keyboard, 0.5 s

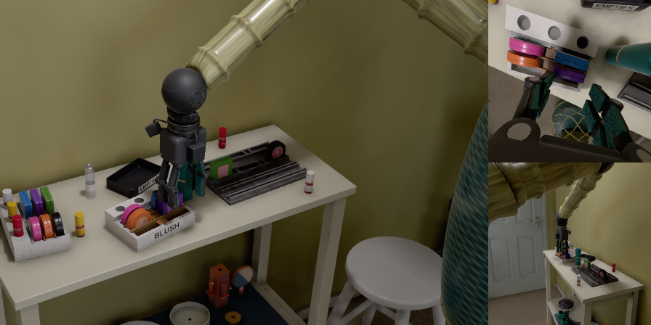R -75 864 1280, 0 100 0, 71 0 70, 60. Base. Camera 953, 3 52 85, 100 -6 0

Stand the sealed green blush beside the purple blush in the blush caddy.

> d80 r14 w52 e4 z5
